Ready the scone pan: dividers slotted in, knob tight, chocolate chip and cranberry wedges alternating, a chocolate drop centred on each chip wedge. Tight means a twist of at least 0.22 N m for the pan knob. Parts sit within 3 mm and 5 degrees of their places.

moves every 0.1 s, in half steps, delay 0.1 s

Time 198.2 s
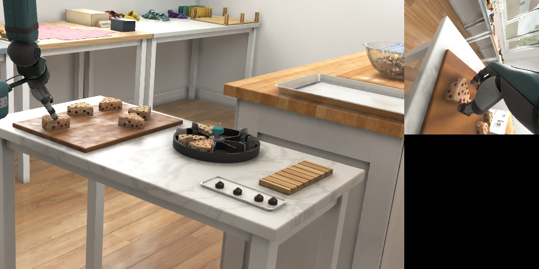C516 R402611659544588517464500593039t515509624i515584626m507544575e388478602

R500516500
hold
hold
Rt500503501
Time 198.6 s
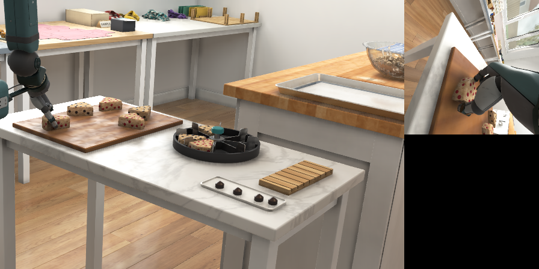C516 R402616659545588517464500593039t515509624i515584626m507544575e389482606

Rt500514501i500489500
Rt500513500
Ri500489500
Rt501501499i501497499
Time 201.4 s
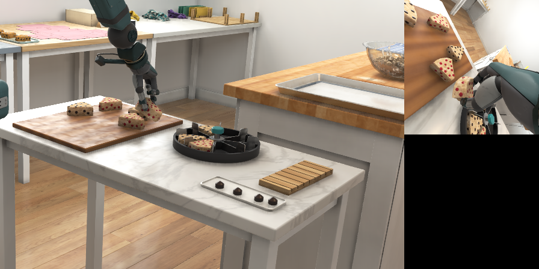C516 R474599660521597491538500592019t516523624i515571625m507544568e416480592

R617496495500516500500
R609502492502514498500
R587514493502512498500
R563530495
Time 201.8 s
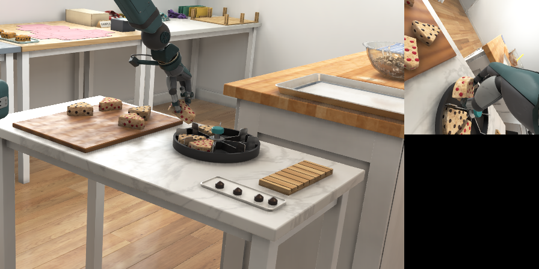C516 R496599659520597489548500588019t516523624i515571625m507544568e426488592

R536530499500504498500
hold
R504500498
hold
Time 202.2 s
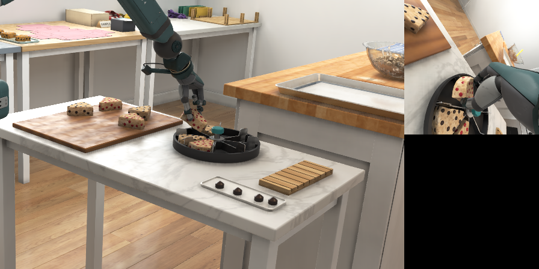C516 R503604659520597488551500586019t516523624i515571625m507544568e431495593

hold
R498518500
R498534498
R498542498
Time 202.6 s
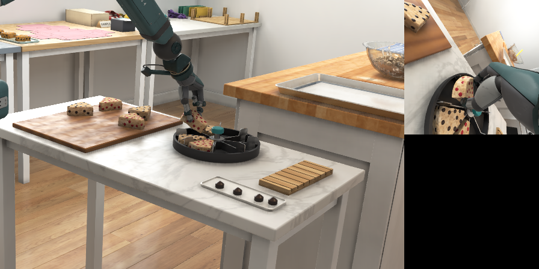C516 R503606659520597488551500586019t516523624i515571625m507544568e431496593

R500538498
R502530498
R502524498
R500516498
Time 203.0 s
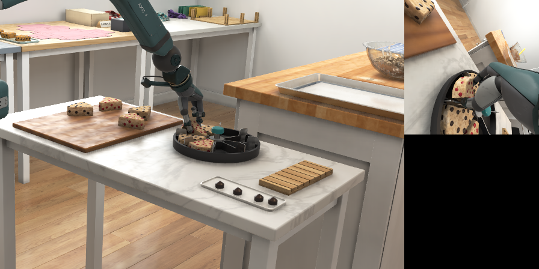C516 R503613658520597488551500586018t515524624i515570625m507544568e433500594

Rt501502500
hold
hold
hold
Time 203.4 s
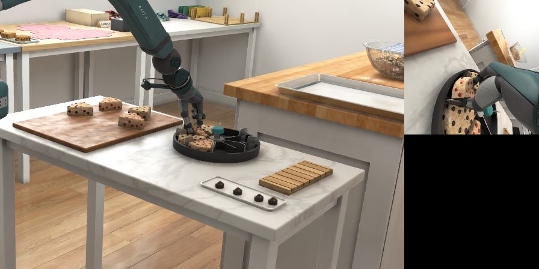C516 R503614658521597489551499586018t514524624i515570625m507544568e434501594

Rt501499500i501501500m500500502
Rt501496500i501504500
Rt501494501i500505501
Ri500505501m500500502
Rt502495501m500500504
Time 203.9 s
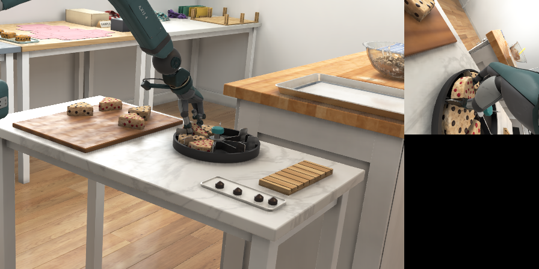C516 R504614658521597489551499586022t514521624i515573625m507544570e434501594

Ri501503500m500499503
Rt503497500i501503500m500500502
Rm500500501
Rt504498500
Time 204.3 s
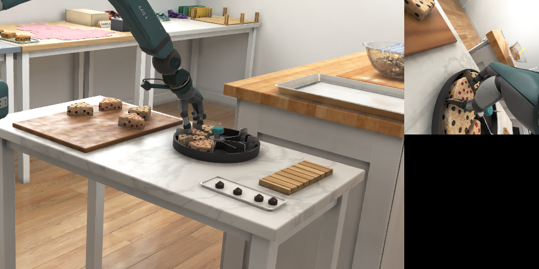C516 R503614658521597489551499586027t513517625i514575625m507543573e434501594

Rt504499500i502504500
hold
R500502502t503501500
hold
R500500502t502502500
R500492502t500503500i500499500
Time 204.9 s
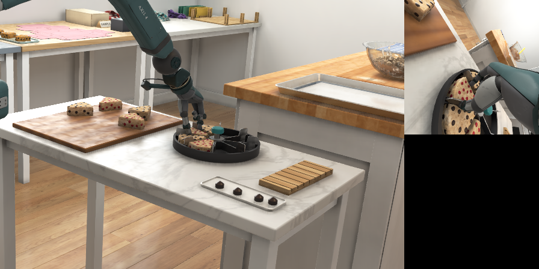C516 R504614658521597489551499586028t516516625i515575625m507543574e434501594

R500474502t500505500i500497500m500500498
R502452500t500502500i500501500m500500501
R502448498
R502468498t500499500
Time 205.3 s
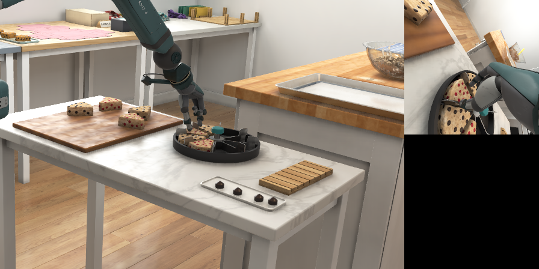C516 R504607658521597488551499586025t515519625i516574625m507543574e432497593

hold
hold
hold
R465492513506504504500t500491500i500508500
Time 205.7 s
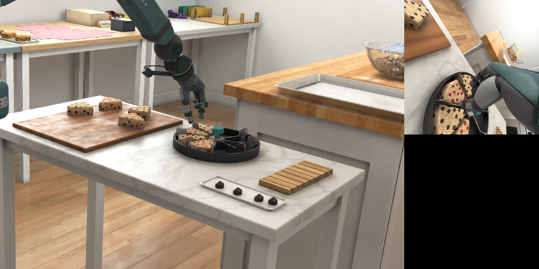C516 R504605658521597488551500586026t515518625i516576625m507543575e432496592

R425486530513508509500t500479500i500520500
R400484543517510513500t500479500i500520500
R394488544519512515500
R392492546519512517500
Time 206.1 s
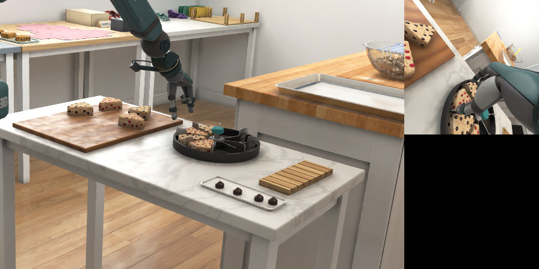C516 R492603663515599495555496584051t515502625i515593626m507543575e426491594

R390494546519510517500
R390494548519510517500
R390494548517510519500
R390494548516510521500
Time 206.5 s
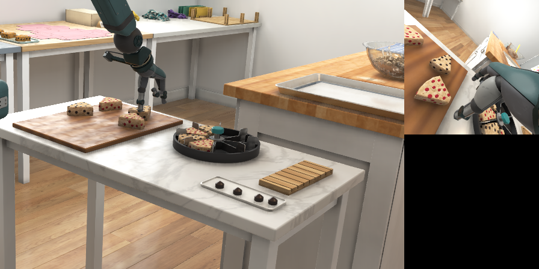C516 R469601673503600507562492578059t515496625i515597625m507543575e417486597

R390494548516508521500
R388496548516508521500
R388496548514508521500
R390496548514508523500
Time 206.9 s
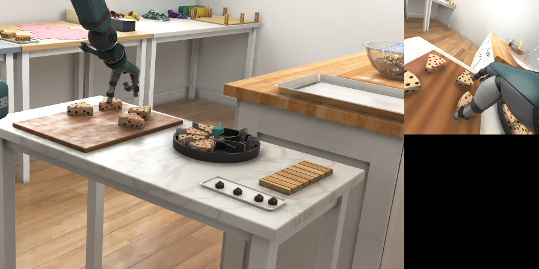C516 R447600683490598519568493573059t515496625i515597625m507543575e408483600

R390496548514506523500
R398502544512506521500
R411512539511506519500
R432528529507504515500
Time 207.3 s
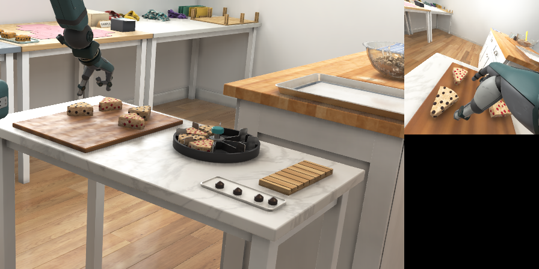C516 R423600693475592530573498568059t515496625i515597625m507543575e398484606

R454538519505502510500
R475530510
hold
hold
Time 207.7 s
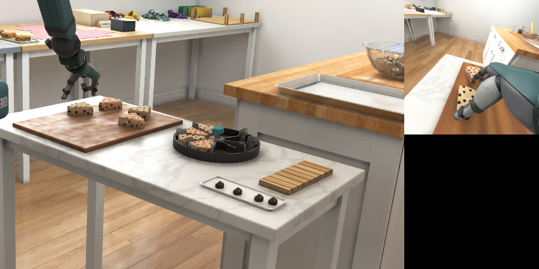C516 R414606697470589533574500567059t515496625i515597625m507543575e396488609

hold
R502520500
R502542498498498498500
R502552498
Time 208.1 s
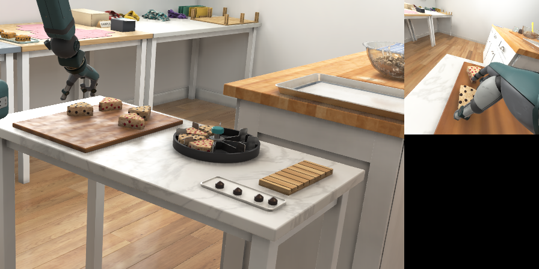C516 R414607697470589534574500567059t515496625i515597625m507543575e396489610

R502544498
R502526498
hold
R500500500
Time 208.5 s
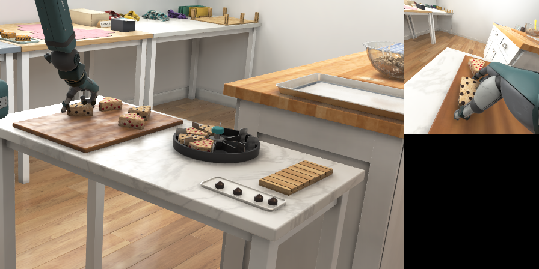C516 R414616697470590532573500568059t515496625i515597625m507543575e398495613

R500500500
Rt500505500i500493500
Rt500511500i500487500
Rt500511500
Rt500509500i500495500
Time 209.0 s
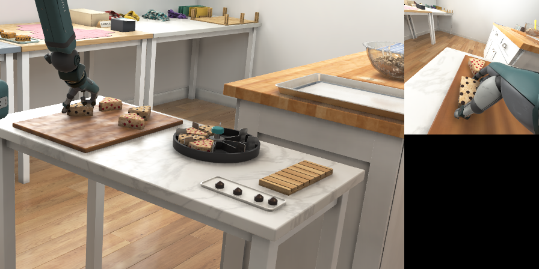C516 R415616697470590532573500568052t515501625i515591625m507543575e398495613

Rt500503500i500497500
Rt500504500
Rt500502500i500496500m500500499
Rt500503500i500495500m500500497
R500500500498498500500i500495500
R498498502491486491500t500503500i500495500m500500497
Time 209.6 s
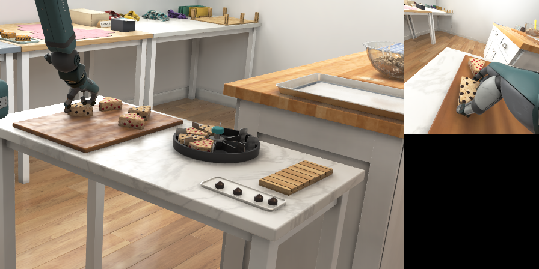C516 R414616697470590532573500568044t516506625i515586625m507543574e398495614

R498496504481474481500t500504500i500495500m500500497
R498496506480466476500m500500497
R498496506482466477500
R498488504489478485500i500496500
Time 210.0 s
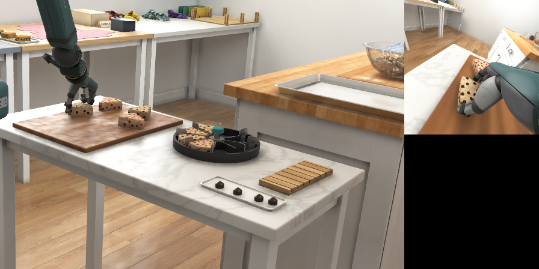C516 R414616697476595519562500578042t516507625i515584625m507543570e397495613

R500476500
R508454497500502500500i500496500
R523440492500504500500t500504500
R545442483500508500500
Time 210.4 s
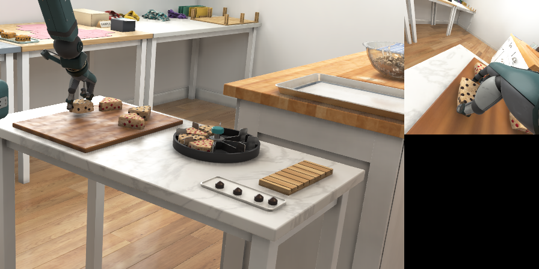C516 R415611697481597512555500584041t515507625i515583625m507543569e397492612

R568458475500514500500
R591476467500518500500t500504500i500496500
R607488462500520500500
R615492461500522500500
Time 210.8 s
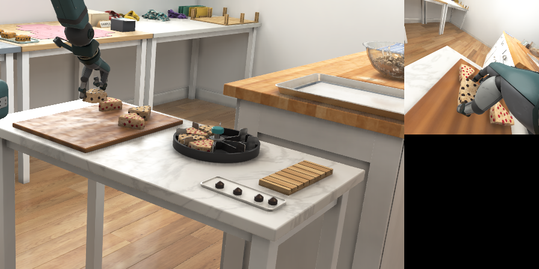C516 R428602692482597514562500579040t515508624i515583625m507543569e401486606

R617494459500522500500t500503500
R618496457500520500500i500498500m500500501
R618496457500520500500t500502500
R618494457500520500500m500500502
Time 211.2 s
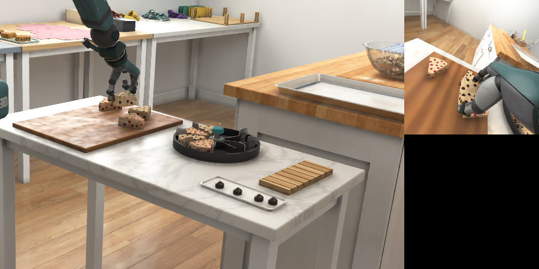C516 R451601684484597516573500568040t515508624i515582625m507543569e410486601

R618494457500520500500t500501500i500499500
R618494457500520500500m500500502
R618496457500518498500
R618496457500518498500t501504500i501496500
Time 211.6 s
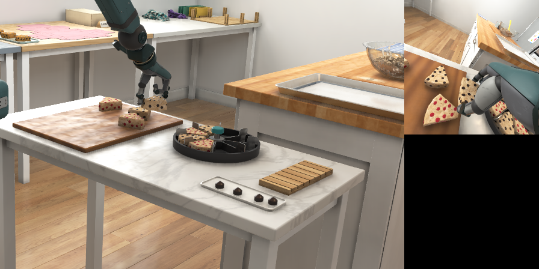C516 R477600675487597519583500555041t515507624i515584625m507543571e422490596

R618494457500518500500t501505500i501495500m500500499
R616494457500518500500m500500498
R616494455500518500500t500505500
R616496457500516498500t500503500i500497500m500500498
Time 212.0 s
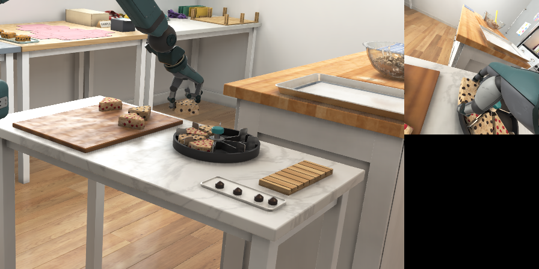C516 R498599668489598519589501546040t515508624i515582625m507543571e429494593

R618494457500516498500m500500499
R613496459500516498500t500502500i500498500m500500501
R607500460500514500500
R591510465500512498500t500501500i500498500
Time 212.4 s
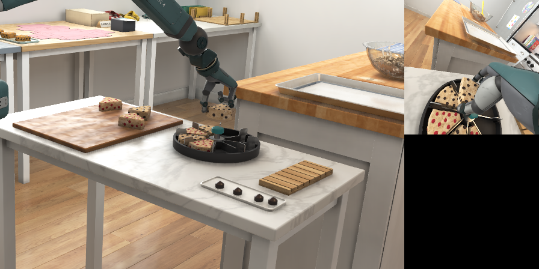C516 R521598660492598520594500535039t515508624i515582625m507543569e439503589

R572518471500508498500m500500501
R541514483i500498500m500500502
R517504491500502498500
R502498498t500504500i500496500m500500501
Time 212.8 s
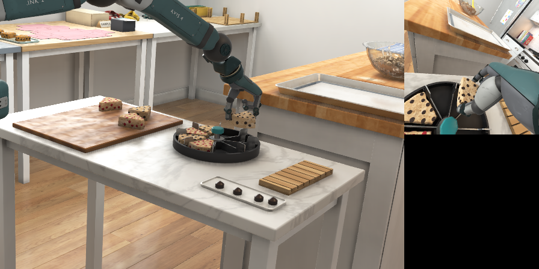C516 R536601654493598520596501529041t515507624i515583626m507543571e445515587

Rt500505500i500495500m500500498
hold
R500514500m500500497
R498534500t500503500i500498500
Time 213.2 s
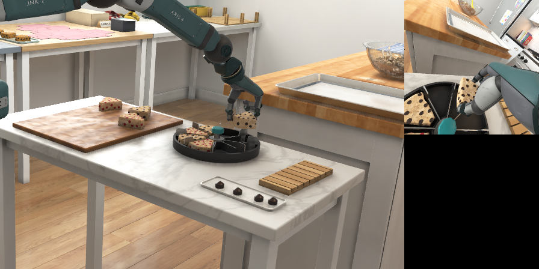C516 R537601654494598521596500529039t515508624i515581626m507543570e445516587

R498548500500502500500m500501500
R500546502t500502500m500500501
R500540500m500500502
R500532500500500500500i501498500
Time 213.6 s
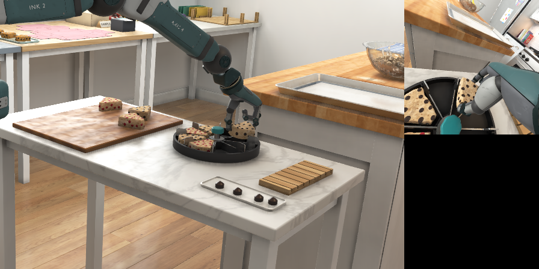C516 R537610654494598521596500529040t515508624i515582626m507544570e447522588

R500520500i501499500m500500502
R500508500t500502500
hold
Rt501503500i500497500
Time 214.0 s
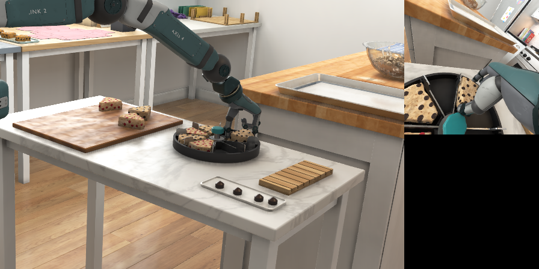C516 R537614654493598521596500529040t515508624i515583626m507543572e447524588

Rt501504500i500495500m500500499
Rt501503500i500497500m499500500
Rt500499500i500502500m500500501
Rt500496500i500507500m500500502
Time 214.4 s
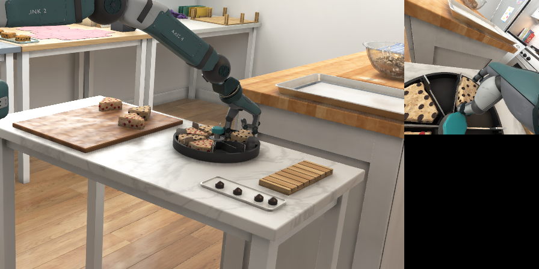C516 R537614654494598521596500529040t515508624i515582626m506543572e447524588

Rt500495500i500507500m500500502
Ri500505500
Rt500497500
Rt500497500
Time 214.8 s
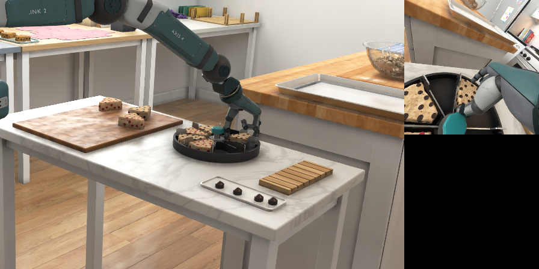C516 R537614654494598521596500529047t515505625i515591626m506543574e447524588

hold
Rt500503500i500497500m500500499
R498498500t500504500m500500497
R500492500
R502484500t500503500m500500497
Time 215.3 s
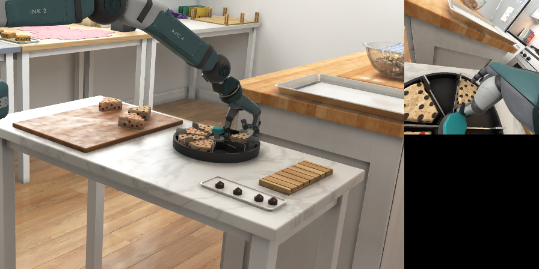C516 R536614654494598521596500529045t515506625i515589626m506543572e447524588

R502466500t500502500m500500498
R502450500t500496500i500502500m500500502
R502454500m500500504
hold
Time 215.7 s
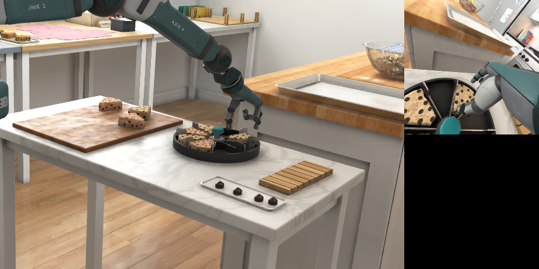C516 R537606654494598521596500529045t515506625i515589626m506543571e446520588

hold
hold
R494498504
R461492513498494502500t500503500i500497500
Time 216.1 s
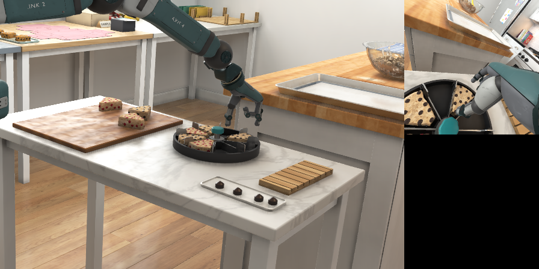C516 R537605654494598521596500529048t515503625i515590626m506543574e446518588

R426484522494486502500
R399482530492482503500i500497500
R391488532492480503500t500503500i500497500
R387492533492480505500t500503500i500497500
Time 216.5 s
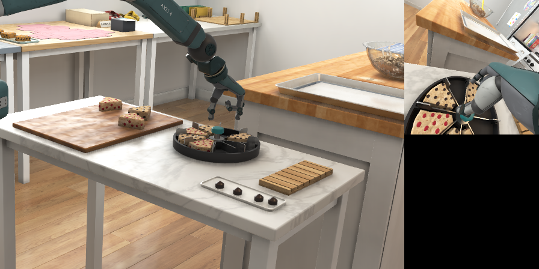C516 R521602659490598517593503538044t515506625i515587626m506543574e441508590

R387492535490478505500t500499500i500501500
R385492537490478505500t500502500i500497500m500500499
R385494537492476503500i500499500m500500501
R385494537492476503500i500497500m500500499
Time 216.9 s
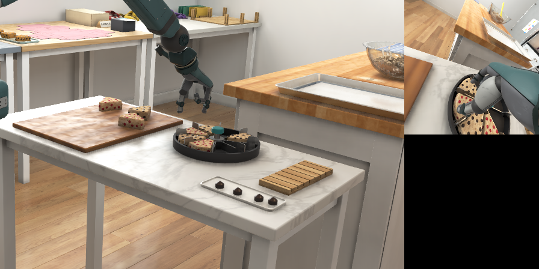C516 R498601665486599509586508551042t515508625i515585626m506543574e432497593

R385492537490476503500t500503500i500497500m500500497
R385492537490474503500t500500499i500499500m500501500
R387494537490474503500t500502500i500497500m500500499
R395500534492476503500t500499500i500502500m500500502
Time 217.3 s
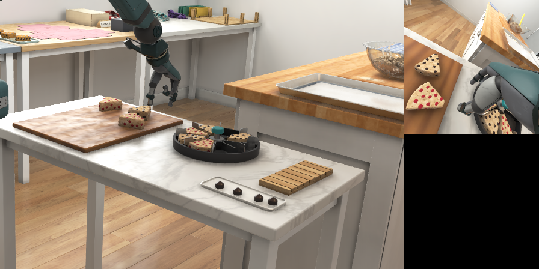C516 R475600672484599499575513565038t515510624i515583626m506544573e422490597

R408512529494480504500
R430528521496486502500
R455540515496490502500
R477530508
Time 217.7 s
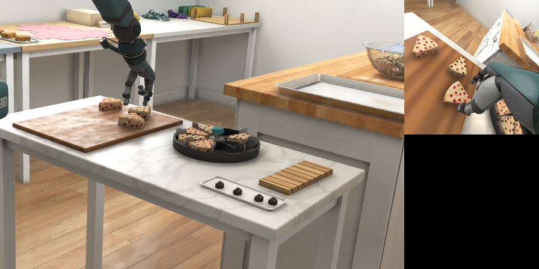C516 R459603677483598493566517574039t515509625i515584626m506544574e415488600

hold
hold
hold
R502522502
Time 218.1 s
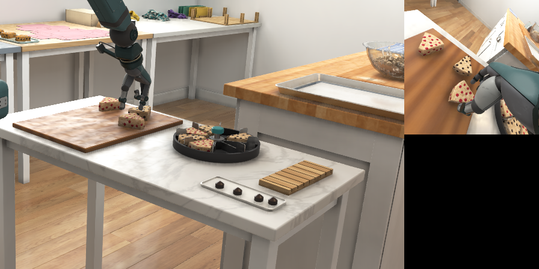C516 R457606677482598492564518574040t515509625i515584626m506544574e415490602

R504542502
R502552500
R502544500
R500528500
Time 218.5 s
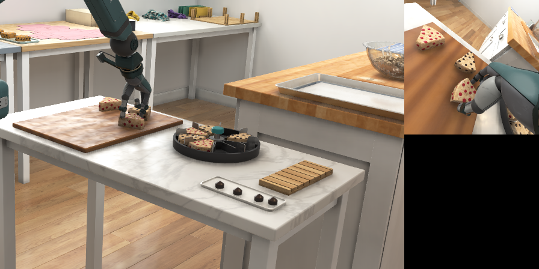C516 R457614678482598492564518574040t515509625i515584626m506544574e416495605

hold
hold
hold
Rt500511500i500489500
hold
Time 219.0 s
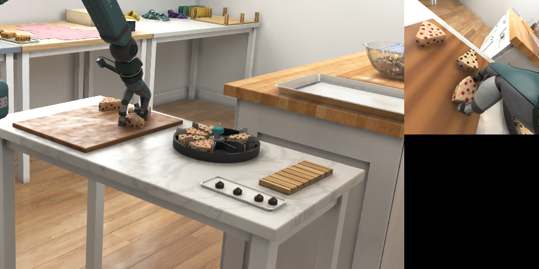C516 R457616678482598492565518574039t515509625i515584626m506544574e417497606

Rt500511500i500489500
Rt500510500i500491500
Rt500510499
Rt500504499i500491499
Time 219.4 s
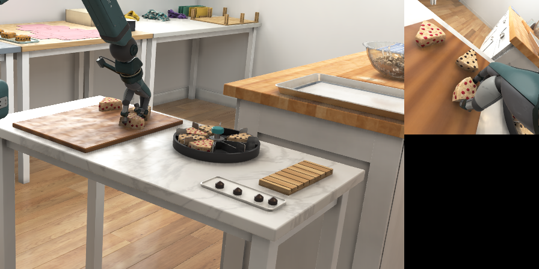C516 R457616678482598492565518574023t515521625i515574626m506544574e417497606

Rt500506499
Rt501504499i501492498m500500499
R500500498504506502500m500500497
R502500496508522507500t501505499
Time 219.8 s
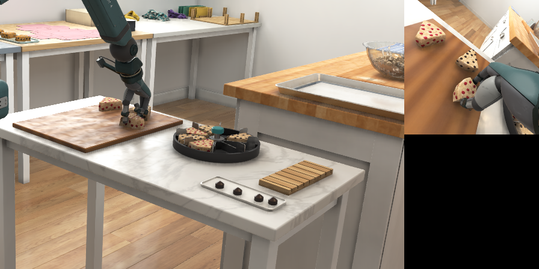C516 R457616678482598492565518574020t515522624i515570626m506544573e417497606

R502498496513532511500m500500497
R502500496515538513500m500500497
R502500496517538513500
R502502494517538513500
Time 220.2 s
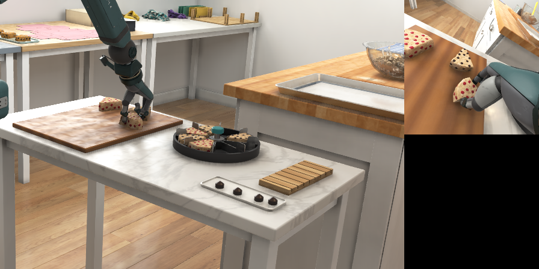C516 R457616678474596506579517559019t515522624i515569625m506544570e417496605

R500500494519538511500m500500499
R501500492523538512500
R501500492527540512500
R501502492531540512500
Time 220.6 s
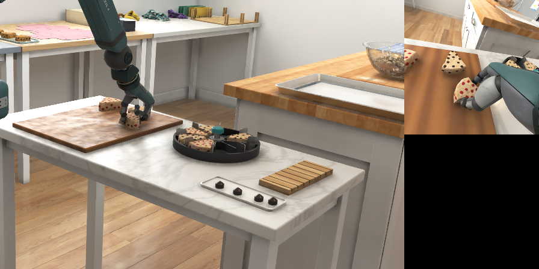C516 R457616677471591528591517539019t515522624i515569625m506544568e418495604

R499504490539542511500
R497506490547542512500
R497506490541534509500
R498502496524516504500
